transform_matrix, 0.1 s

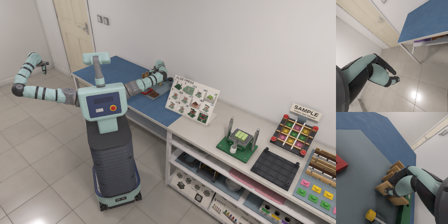R 577 -525 60, 0 0 -100, 86 52 0, 4, tips 13 32 105, 20 48 106, 5 48 105. L 454 398 314, 0 0 -100, -100 9 0, 1, tips 13 -29 104, 13 -49 105, 6 -37 62. Base. Camera -1457 45 1240, 74 -28 -61, -33 -94 3
right matrix: -0.518 0.855 -0.003 0.577 0.855 0.518 -0.003 -0.525 -0.001 -0.004 -1.000 0.060; gripper: 0.004; thumb: 0.013 0.032 0.105; index: 0.020 0.048 0.106; middle: 0.005 0.048 0.105
left matrix: -0.089 -0.996 -0.001 0.454 -0.996 0.089 0.001 0.398 -0.001 0.001 -1.000 0.314; gripper: 0.001; thumb: 0.013 -0.029 0.104; index: 0.013 -0.049 0.105; middle: 0.006 -0.037 0.062
base: 0.000 0.000 0.000

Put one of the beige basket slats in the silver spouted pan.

right matrix: -0.518 0.855 -0.002 0.577 0.855 0.518 -0.003 -0.525 -0.002 -0.003 -1.000 0.068; gripper: 0.000; thumb: 0.014 0.048 0.098; index: 0.018 0.040 0.103; middle: 0.005 0.040 0.102
left matrix: -0.089 -0.996 0.001 0.454 -0.996 0.089 0.002 0.398 -0.002 0.000 -1.000 0.314
